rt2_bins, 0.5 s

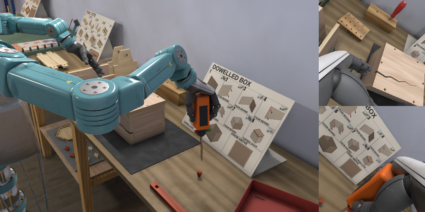R 483 -527 252, -5 -16 -99, 96 -29 0, 34, tips 25 22 124, 20 72 125, 4 70 124. L 460 28 254, -10 -89 -44, -71 -24 66, 96, tips 15 12 123, 21 -106 124, 4 -106 125. Base. Camera -186 -1031 739, 61 63 -48, 72 -69 1

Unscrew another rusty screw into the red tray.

0 122 218 152 142 124 156 203 128 128 128 128 128 128 128 128 128 128 128 128 128 128 128 0 128 128 128 128 128 128 128 128 128 128 128 128
